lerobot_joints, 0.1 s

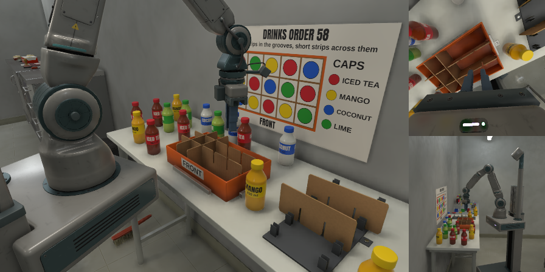R joints 20 15 -16 125 7 41 4, 382 -220 177, 0 1 -100, -71 -71 0, 16. Torso joints 533. Base. Camera -226 -519 434, 77 50 -39, 53 -85 -2
{"j1.pos": 20.5, "j2.pos": 15.2, "j3.pos": -15.7, "j4.pos": 124.5, "j5.pos": 6.7, "j6.pos": 41.2, "j7.pos": 4.1, "grip.pos": 15, "t1.pos": 532.9, "forward.pos": 0.0, "left.pos": 0.0, "turn_left.pos": 0.0}

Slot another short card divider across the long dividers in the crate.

{"j1.pos": 23.4, "j2.pos": 17.2, "j3.pos": -19.0, "j4.pos": 122.6, "j5.pos": 8.0, "j6.pos": 41.6, "j7.pos": 7.4, "grip.pos": 15, "t1.pos": 532.9, "forward.pos": 0.0, "left.pos": 0.0, "turn_left.pos": 0.0}
